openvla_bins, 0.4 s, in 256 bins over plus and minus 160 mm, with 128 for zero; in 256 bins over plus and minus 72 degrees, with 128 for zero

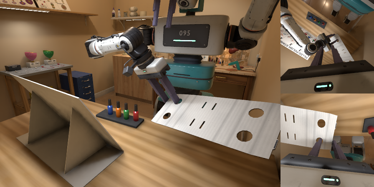R 114 21 623, 55 74 38, -55 -2 84, 47. L 71 -229 537, -11 95 29, 98 6 18, 34. Camera 413, 0 -94 -35

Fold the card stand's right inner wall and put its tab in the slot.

129 89 176 128 138 88 84 131 124 141 129 120 127 68
